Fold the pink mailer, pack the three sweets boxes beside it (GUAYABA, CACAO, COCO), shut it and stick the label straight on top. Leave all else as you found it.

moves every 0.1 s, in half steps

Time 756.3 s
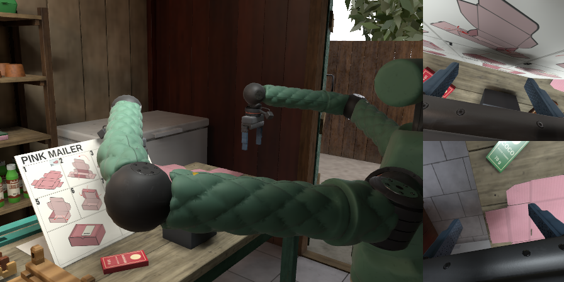C513 R545597640500600500443500418110e664559678 L440597526500600500557500582110e470560405

R502500498 L502500498
R502498498 L502498498
R502492498e496494499 L502492498e499494506
R502484500e496484501 L502484500e499484506
R502476500e496476501 L502474500e497476506
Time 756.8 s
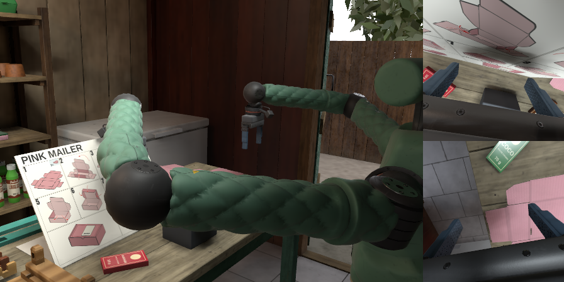C513 R545595640500600500443500418110e664557678 L440596526500600500557500582110e470558405

R500468498e496468501 L502468500e497468506
R500464498e494464501 L502464498e499464504
R502454498e496458499 L500454498e499458504
R502448498e496456499 L500446498e499456506
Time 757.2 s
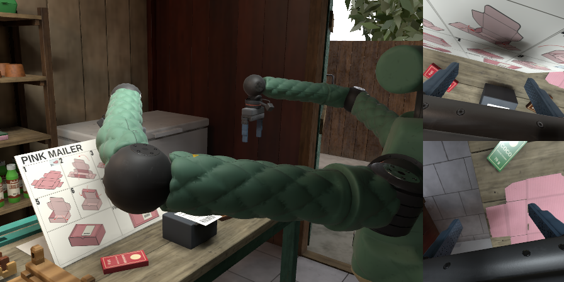C513 R545588640500600500443500418110e664550678 L440588526500600500557500582110e470550405

R502448498e494458499 L502448498e499458506
R500458500e494462501 L502458498e497462506
R502460500e496460501 L502460498e497460506
R502456498e496456501 L500456500e497456506
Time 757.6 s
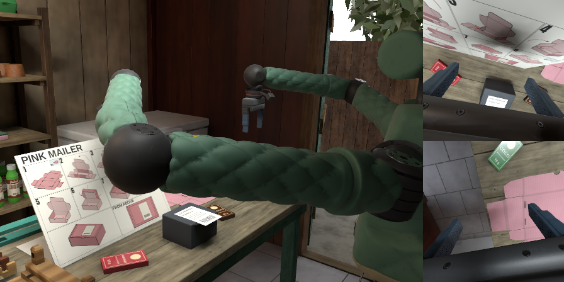C513 R545578640500600500443500418110e664541678 L440578526500600500557500582110e470541405

R502454498e496454499 L502454498e499454506
R502460498e496460499 L502458498e499460506
R502464498e496464501 L502462498e497464506
R502460498e496462501 L502460500e497462506
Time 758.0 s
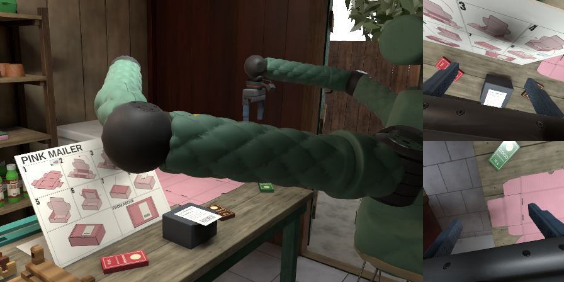C513 R545569640500600500443500418110e664532678 L440569526500600500557500582110e470533405

R500456500e494458501 L502456498e497456506
R502452498e494454499 L502452498e499454506
R502458498e496458499 L500458498e499458506
R502464498e496464501 L502466498e497466506
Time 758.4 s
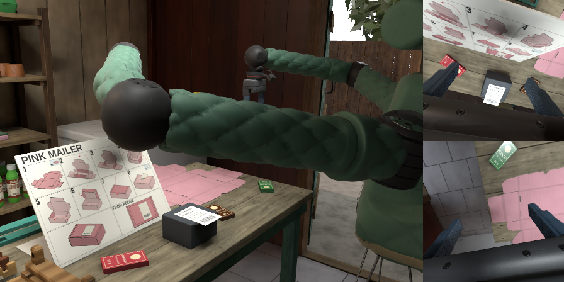C513 R545560640500600500443500418110e664523678 L440560526500600500557500582110e470523405

R500462500e494462501 L502462498e497462506
R500454498e494456501 L502454500e497456506
R502452498e496454499 L502450498e499454506
R502458498e496460499 L502458498e499460506
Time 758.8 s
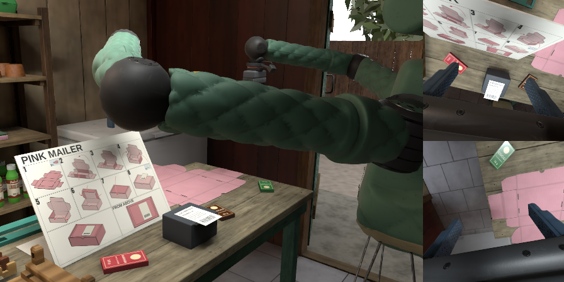C513 R545551640500600500443500418110e664514678 L440551526500600500557500582110e470515405

R502466500e496468501 L502466498e497466506
R502462498e496464501 L500462500e497464506
R502458498e496458501 L500458500e497458506
R502454498e496456499 L502454498e499456506
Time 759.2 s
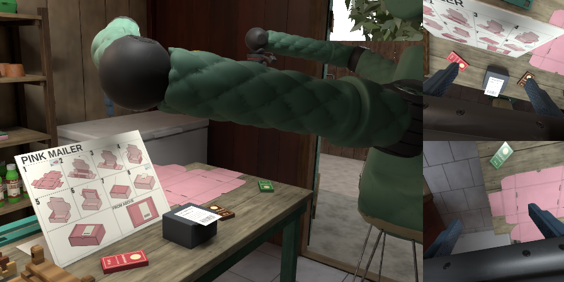C513 R545543640500600500443500418110e664506678 L440543526500600500557500582110e470507405

R502460498e494462499 L502460498e499460506
R502468498e494468501 L502466498e497468506
R502462500e494462501 L502462498e497464506
R502456500e496456501 L502456498e497456506
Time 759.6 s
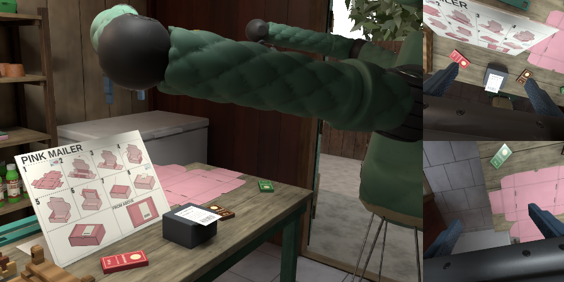C513 R545535640500600500443500418110e664498678 L440535526500600500557500582110e470499405

R502454498e496456499 L502456498e499454506
R502462498e494462501 L502460498e499462506
R502462498e494464501 L502460498e497464506
R502456498e494458501 L502456498e497458506
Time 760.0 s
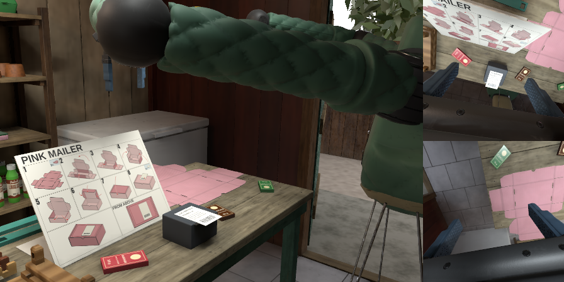C513 R545527640500600500443500418110e664489678 L440528526500600500557500582110e470490405

R502454498e494454499 L502456498e499454506
R502460498e494460499 L502460498e499460506
R502468498e494466501 L502466500e497468508
R502476498e496468501 L502474500e497468506
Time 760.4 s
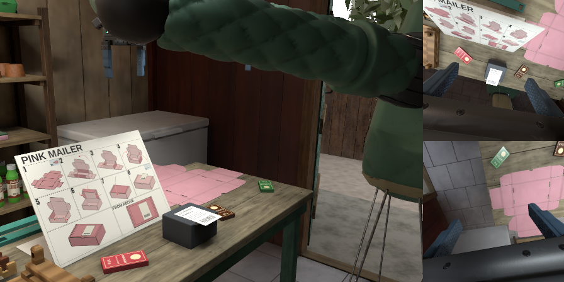C513 R545518640500600500443500418110e664481678 L440518526500600500557500582110e470481405

R502482498e496476501 L502482498e497476506
Le497492506
hold
hold
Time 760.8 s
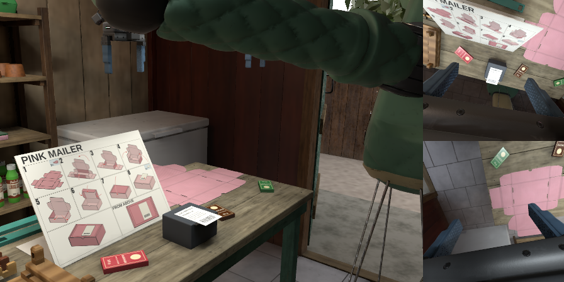C513 R545516640500600500443500418110e664478678 L440516526500600500557500582110e470478404

hold
hold
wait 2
L502502498
R502502498
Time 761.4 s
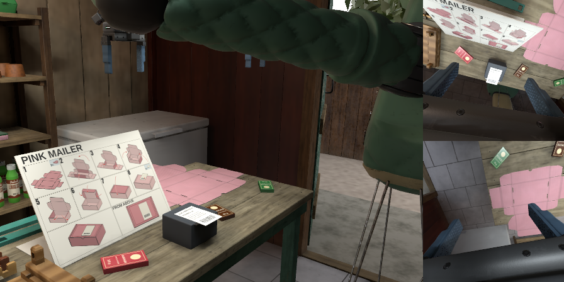C513 R545516640500600500443500418110e664478678 L440516526500600500557500582110e470479404

hold
R502500498
hold
hold
hold
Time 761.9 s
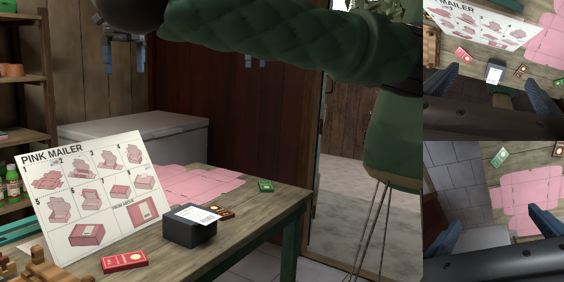C513 R545516640500600500443500418110e664478678 L440516526500600500557500582110e470479404

B499495500
B498488500
L506498503 B497480501
B496471501
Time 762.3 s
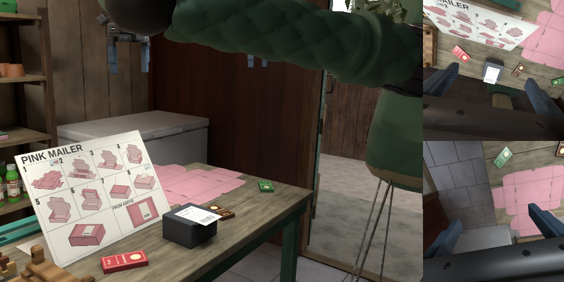C513 R549516644500600500443500418110e667478682 L444516530500600500557500582110e473479408

B494464500
B493458500
B492451501
B492446501
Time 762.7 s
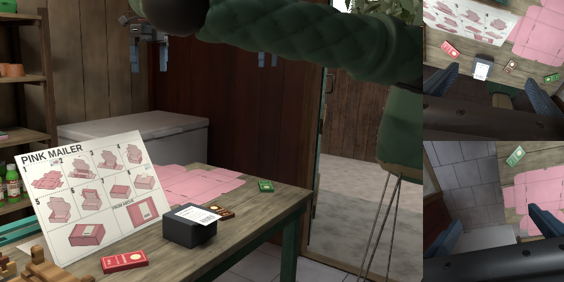C513 R562516657500600500443500418110e679478694 L457516543500600500557500582110e485479420

B491441501
B491440501
B491438501
B491437500
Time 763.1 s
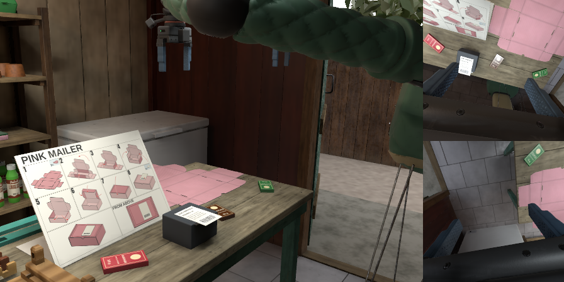C513 R579516676500600500443500418110e695478712 L474516561500600500557500582110e502479438

B490438500
B490441501
B491442501
B492448500
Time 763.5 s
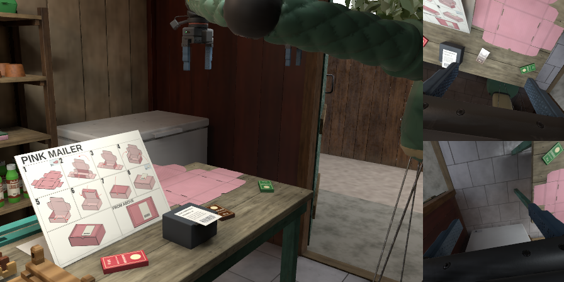C513 R596516694500600500444500417110e712478731 L491516579500600500557500582110e520479455

B493453500
B494460501
B495466501
B496474500
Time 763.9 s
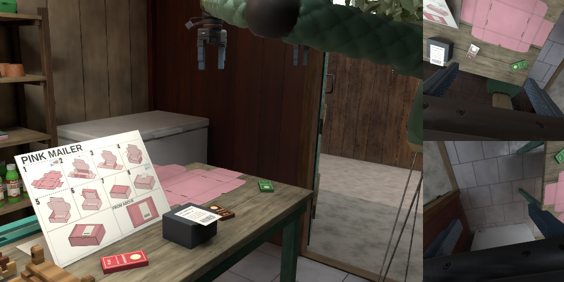C513 R606516705500600500444500417110e724478743 L502516590500600500556500583110e532479468

B497482500
B498491500
hold
hold
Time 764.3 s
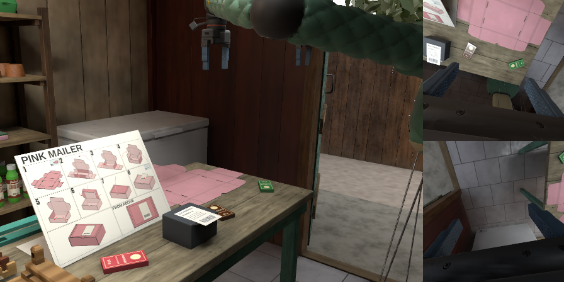C513 R609516708500600500444500417110e727478747 L504516593500600500556500583110e535479471

hold
hold
hold
hold
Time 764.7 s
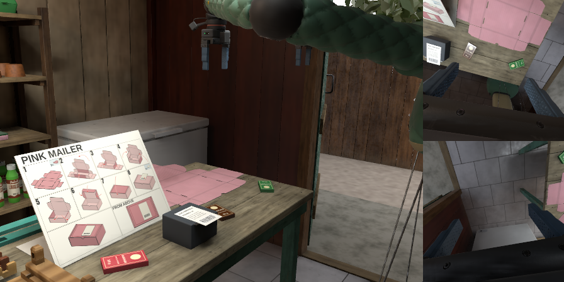C513 R609516708500600500444500417110e727478747 L504516593500600500556500583110e535479471

R496502499502498502500
R490504500501496504500
R481506503503494507500
R473508505504490511500
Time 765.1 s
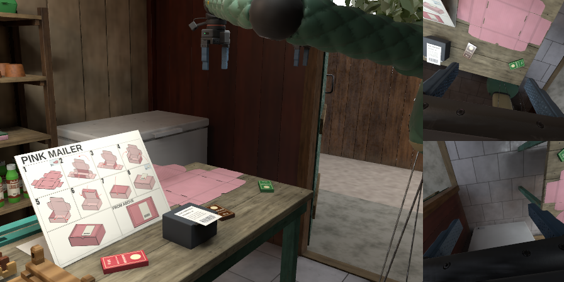C513 R605517708497600501447499415110e726478747 L504516592500600500556500583110e535479471

R466510506505488515500e486502500
R460512507507484517500e486500500
R450514509511482520500e478500498
R441514510512478522500e476508500
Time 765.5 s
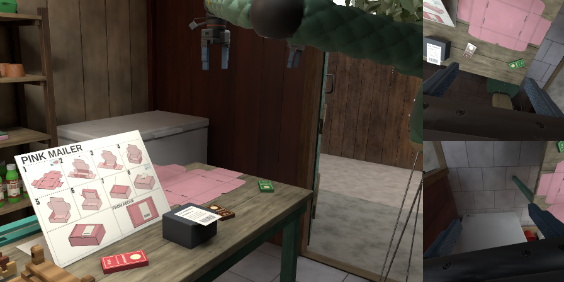C513 R596519710484598506457498410110e724478747 L504516592500600500556500583110e535478471

R435514511516474523500e474506499
R429510512518472525500e474504499
R425508511521468528500e474508499
R417506510525464531500e472510499
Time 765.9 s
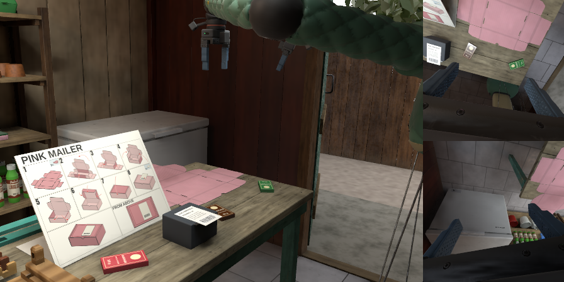C513 R580521712464593513477505403110e719479747 L504516592500600500556500583110e535479471

R413502507529460533500e472512499 L502500498
R408498504533456534500e468512498
R409494498537452533500e466512498
R408492490541448534500e464514498
